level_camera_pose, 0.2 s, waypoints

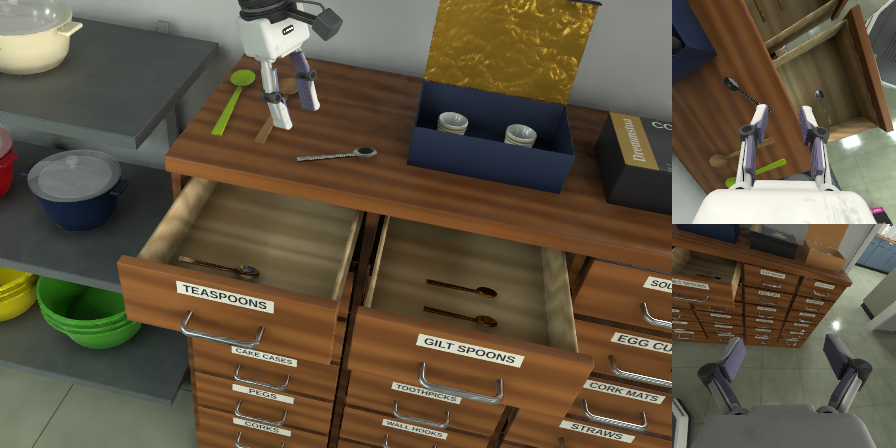R 430 397 87, 35 36 87, 92 -29 -25, 96. L -16 407 723, 30 95 -5, -63 15 -76, 41. Camera 1403, 6 64 77, 100 -9 0
R608599272535536587592471475096 L496602431530595495437515424041

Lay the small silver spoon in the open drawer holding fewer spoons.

L498604434533594497451514414037
